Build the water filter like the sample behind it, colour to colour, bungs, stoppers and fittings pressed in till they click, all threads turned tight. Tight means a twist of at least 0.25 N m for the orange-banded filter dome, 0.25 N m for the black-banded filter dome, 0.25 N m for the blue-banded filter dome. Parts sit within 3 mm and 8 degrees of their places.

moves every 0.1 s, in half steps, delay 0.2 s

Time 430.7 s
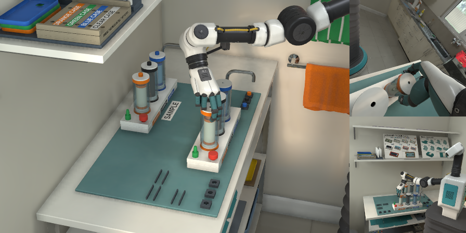C531 R528728631500600500535499407060t515509624i524584626m506585626r490540566l479539559e594669659

hold
R507498499
hold
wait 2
R504496500500502500500t500506500i500494500m500494500
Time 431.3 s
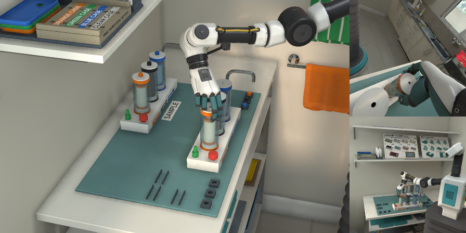C531 R529728631500600500535500406060t515509624i524584626m506585626r490540566l479539559e595670659

R504496500500508500500t500512500i500488500m500488500
R504496500502524501500t500512500i500488500m500488500
R504496500502540501500t500501500i500500499m500498500
R506496501500550500500t502512499i499497499m500497498r500500499l500500499
R504498500500564500500t503523496i499492498m500492496r500500497l500500498
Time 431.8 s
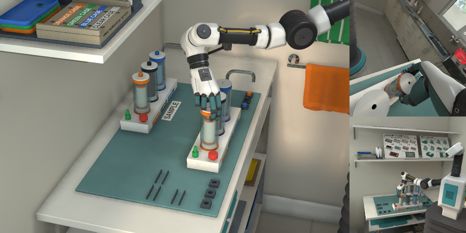C531 R529728631500600500525500403052t514511625i524578626m506578626r490540566l479539559e599679662

R504498500500582500500t504529494i498487498m500487496l501500497
R505496498499598502500r500500497
R506496496499610502500t503528494i498485498m499484496r500500497l501501497
R504496495500618500500r500500497
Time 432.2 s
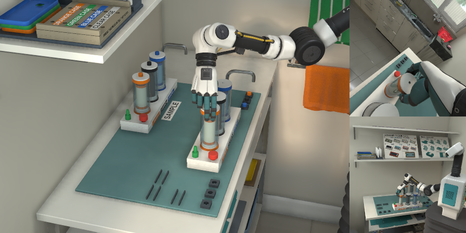C531 R529728632500600501478501403051t514514624i524580625m507580625r490540563l479539557e610695667

R503496497500620500500t504528494r500500497l500500498
R503496497500620500500r500500497l500500498
R503496497499620502500
R503496497502622501500
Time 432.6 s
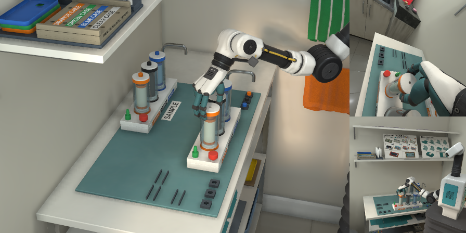C531 R529728632501600500415501448050t514514624i524579625m506580625r490540560l479539554e623705659

R503496497502620501500i499484498r500501498l500501498
R503496497503620499500
R502496496503622499500
R502496495503618499500r499501499l500501499
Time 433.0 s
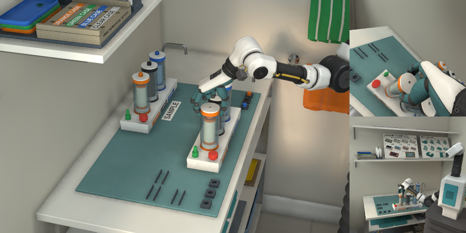C531 R529728632500600499404501528050t515514624i524579625m506580625r491540558l479540552e626702644

R502496495502608501500
R502496496503598499500
R502496496501582498500r500502499l500501500
R503496497501566498500
